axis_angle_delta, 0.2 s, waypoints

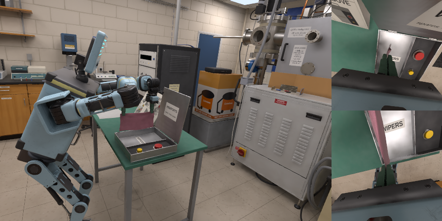R 354 4 204, 0 0 -100, 28 -96 0, 2. L 555 59 204, 1 1 -100, 25 -97 -1, 2. Base. Camera 330 -1214 625, 24 92 -30, 97 -23 8

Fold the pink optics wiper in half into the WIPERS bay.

right position: -0.1 1.8 -2.1; rotation: -0.09 -0.14 0.99 1.6; gripper: 0.5
left position: -0.3 2.6 -2.1; rotation: -0.29 0.17 0.94 1.6; gripper: 0.0
base: 0.0 0.0 0.0
